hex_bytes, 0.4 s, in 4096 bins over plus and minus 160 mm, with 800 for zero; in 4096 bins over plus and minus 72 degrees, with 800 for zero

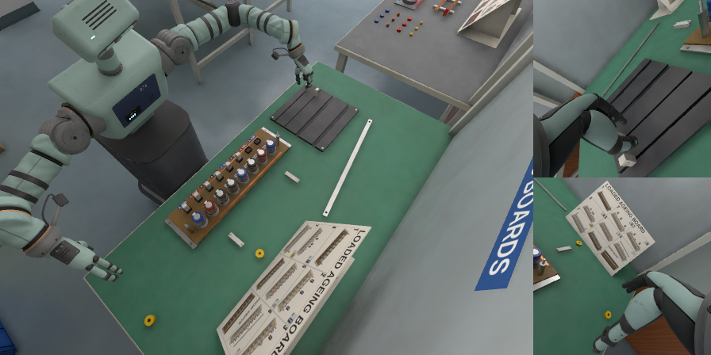R -403 601 98, 0 100 0, 84 0 -55, 81, tips 13 -10 103, 18 89 104, 3 90 105. L 126 744 819, 0 100 -1, -77 0 64, 14, tips 13 -21 104, 12 -58 106, 5 -36 62. Base. Camera 832, -3 89 46, 100 3 0

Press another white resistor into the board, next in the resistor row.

8088048008008008000008008008008008008008008008005908098C7802801812D3B800800800800800800800800800800800800
